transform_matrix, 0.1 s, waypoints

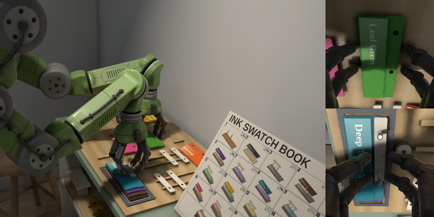R 386 -108 788, 0 0 -100, 100 4 0, 22, tips 19 -19 146, 18 19 147, -18 19 146, -18 -19 146. L 545 96 764, 0 0 -100, 100 1 0, 69, tips 18 42 146, 18 -42 146, -18 -42 146, -18 42 146. Base. Camera -11 -978 1368, 46 80 -38, 88 -48 5
right matrix: -0.038 0.999 -0.004 0.386 0.999 0.038 -0.001 -0.108 -0.001 -0.004 -1.000 0.788; gripper: 0.022; thumb: 0.019 -0.019 0.146; index: 0.018 0.019 0.147; middle: -0.018 0.019 0.146; ring: -0.018 -0.019 0.146
left matrix: -0.010 1.000 0.001 0.545 1.000 0.010 0.001 0.096 0.001 0.001 -1.000 0.764; gripper: 0.069; thumb: 0.018 0.042 0.146; index: 0.018 -0.042 0.146; middle: -0.018 -0.042 0.146; ring: -0.018 0.042 0.146
base: 0.000 0.000 0.000

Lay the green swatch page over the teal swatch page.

right matrix: -0.038 0.999 -0.004 0.387 0.999 0.038 -0.001 -0.108 -0.001 -0.004 -1.000 0.797; gripper: 0.025; thumb: 0.019 -0.021 0.146; index: 0.018 0.020 0.147; middle: -0.018 0.020 0.146; ring: -0.018 -0.020 0.146
left gripper: 0.070; thumb: 0.018 0.043 0.146; index: 0.018 -0.043 0.146; middle: -0.018 -0.043 0.146
